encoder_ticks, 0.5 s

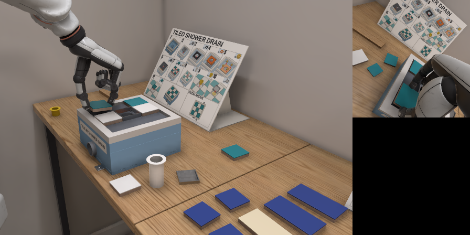R joints 37 -10 125 -28 42 20, 433 -296 140, -5 9 -99, 55 -83 -10, 33, tips 22 29 177, 22 103 178, 9 64 89, -14 61 79, -31 60 72. Torso joints 458. Base. Camera -471 -483 492, 91 -4 -41, -3 -100 1
2466,1939,3469,1735,2524,2279,33,22,29,177,22,103,178,9,64,89,-14,61,79,-31,60,72,458,0,0,2048

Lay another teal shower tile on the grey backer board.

2470,1938,3478,1738,2509,2287,18,24,42,174,22,91,176,9,64,89,-14,61,79,-31,60,72,458,0,0,2048
